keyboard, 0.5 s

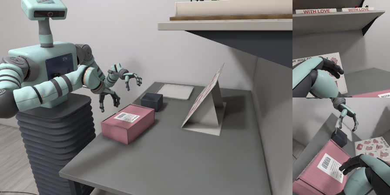R -183 406 867, 1 100 0, 68 0 73, 60, tips 13 3 104, 18 76 105, 3 76 105. L -85 390 1096, 18 61 -77, -84 50 20, 55, tips 13 -6 105, 18 -73 105, 3 -73 105. Base. Camera 578, -1 39 92, 100 3 0

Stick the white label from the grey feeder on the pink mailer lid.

R> a3 r3 s8 L> d1
